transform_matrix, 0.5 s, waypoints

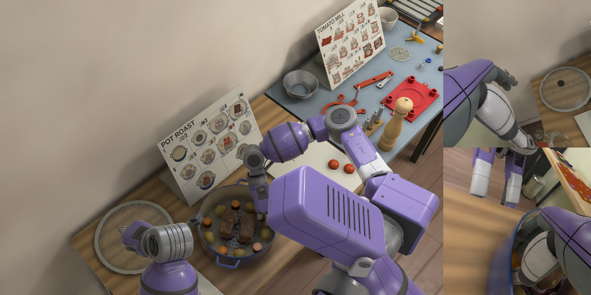R 418 -144 786, 0 1 -100, -80 59 0, 33, tips 15 23 124, 24 71 126, 6 71 125, -10 40 65. L 499 274 1167, 0 0 -100, -100 0 0, 96, tips 15 12 123, 23 -106 124, 6 -106 125, -10 -40 67. Base. Camera 86 533 2196, 35 -47 -81, -81 -59 -1
right matrix: -0.595 -0.804 0.002 0.418 -0.804 0.595 0.005 -0.144 -0.006 0.001 -1.000 0.786; gripper: 0.033; thumb: 0.015 0.023 0.124; index: 0.024 0.071 0.126; middle: 0.006 0.071 0.125; ring: -0.010 0.040 0.065
left matrix: 0.000 -1.000 0.000 0.499 -1.000 0.000 0.000 0.274 0.000 0.000 -1.000 1.167; gripper: 0.096; thumb: 0.015 0.012 0.123; index: 0.023 -0.106 0.124; middle: 0.006 -0.106 0.125; ring: -0.010 -0.040 0.067
base: 0.000 0.000 0.000

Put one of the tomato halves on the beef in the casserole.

right matrix: -0.646 -0.764 0.004 0.403 -0.764 0.646 0.002 -0.192 -0.004 -0.002 -1.000 0.855; ring: -0.010 0.041 0.066
left middle: 0.005 -0.106 0.125; ring: -0.010 -0.040 0.066
